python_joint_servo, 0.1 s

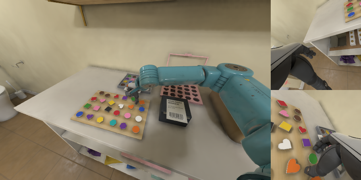R joints 106 49 -89 120 54 -78 74, 567 -180 23, 2 0 -100, 100 1 2, 54, tips 15 12 124, 24 81 126, 6 81 125. L joints 54 112 -31 141 81 -55 48, 418 363 84, 0 0 -100, -100 0 0, 96, tips 15 12 123, 21 -106 124, 4 -106 125. Torso joints 157. Base. Head -24 38. Camera 217 -35 380, 72 -32 -62, -41 -91 0
right.servo_j([1.848, 0.857, -1.558, 2.086, 0.939, -1.362, 1.285])
right.gripper.move(0.054)
right.move_thumb(0.015, 0.012, 0.124)
right.move_index(0.024, 0.081, 0.126)
right.move_middle(0.006, 0.081, 0.125)
left.servo_j([0.946, 1.953, -0.537, 2.466, 1.419, -0.955, 0.835])
left.gripper.move(0.096)
left.move_thumb(0.015, 0.012, 0.123)
left.move_index(0.021, -0.106, 0.124)
left.move_middle(0.004, -0.106, 0.125)
torso.move(0.157)
base.move(0.000, 0.000, 0.000)
head.move(-0.421, 0.665)

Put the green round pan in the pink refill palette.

right.servo_j([1.847, 0.857, -1.556, 2.086, 0.939, -1.363, 1.285])
right.move_middle(0.007, 0.081, 0.125)
head.move(-0.418, 0.663)
